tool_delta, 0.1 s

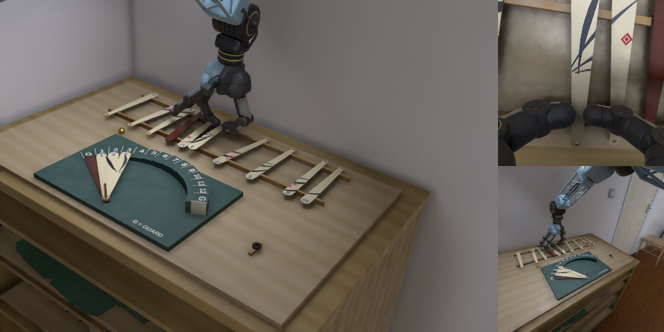R -21 656 1243, -8 100 4, -86 -9 50, 6, tips 0 -17 157, 30 118 162, 0 12 159, -30 118 163. Camera 1472, 4 52 85, 100 -7 0

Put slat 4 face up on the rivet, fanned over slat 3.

R517502476500498526494t500502499i500495503m500497499r500493505
